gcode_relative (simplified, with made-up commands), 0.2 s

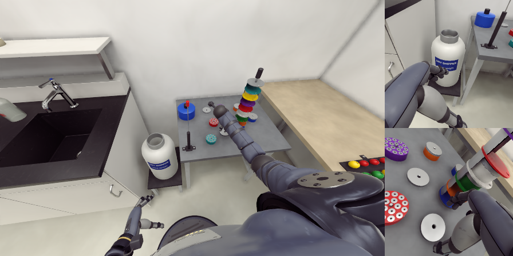R 565 -440 507, 2 -2 -100, 19 -98 2, 80, tips 15 -1 124, 23 94 125, 6 94 125, -10 40 66, -21 39 59. L 262 80 509, 11 -63 -77, -98 -18 0, 96, tips 15 12 123, 21 -106 124, 4 -106 125, -13 -107 122, -28 -104 102. Base. Head -21 49. Camera 124 -28 1135, 61 -24 -75, -36 -93 0

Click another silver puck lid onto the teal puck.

T1 G91 G1 X2.3 Y-0.2 Z-2.5 A0.1 B0.7 C0.4 S79.5
